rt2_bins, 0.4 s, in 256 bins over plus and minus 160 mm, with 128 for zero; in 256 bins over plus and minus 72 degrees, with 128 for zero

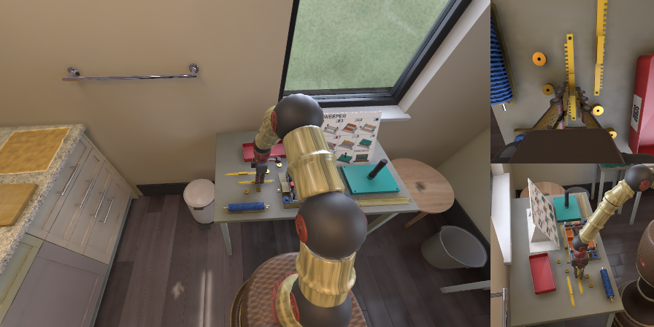R 600 -60 27, 0 0 -100, 98 -21 0, 11. Base. Camera 51 171 951, 58 -16 -80, -27 -96 0

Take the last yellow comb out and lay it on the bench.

0 128 128 125 128 128 128 215 128 128 128
